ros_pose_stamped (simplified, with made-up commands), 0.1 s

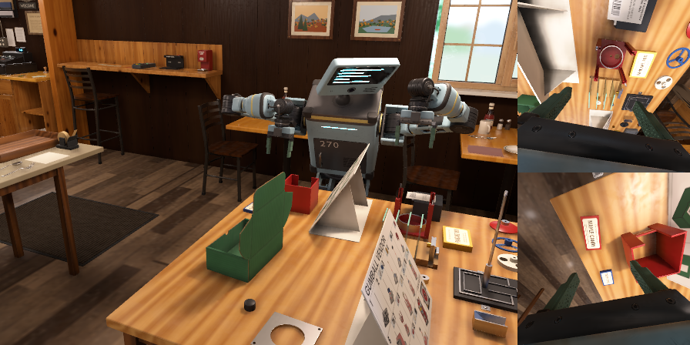R 413 -226 206, 18 -3 -98, 15 99 -1, 92. L 519 332 338, 29 1 -96, 17 98 6, 110. Base. Camera 2131 292 759, -89 -32 -34, -34 94 1
right_pose: {position: {x: 0.4129, y: -0.2260, z: 0.2056}, orientation: {x: 0.073, y: 0.993, z: -0.009, w: 0.090}}
right_gripper: {position: 0.0915}
left_pose: {position: {x: 0.5194, y: 0.3323, z: 0.3385}, orientation: {x: 0.087, y: 0.985, z: 0.017, w: 0.148}}
left_gripper: {position: 0.1100}
base: {forward: 0.0000, left: 0.0000, turn_left: 0.000}

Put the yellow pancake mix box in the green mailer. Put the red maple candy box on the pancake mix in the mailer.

right_pose: {position: {x: 0.3955, y: -0.2354, z: 0.1617}, orientation: {x: 0.138, y: 0.990, z: -0.005, w: 0.028}}
left_pose: {position: {x: 0.5381, y: 0.3820, z: 0.3377}, orientation: {x: 0.070, y: 0.992, z: 0.014, w: 0.108}}
base: {forward: 0.0000, left: 0.0001, turn_left: 0.000}
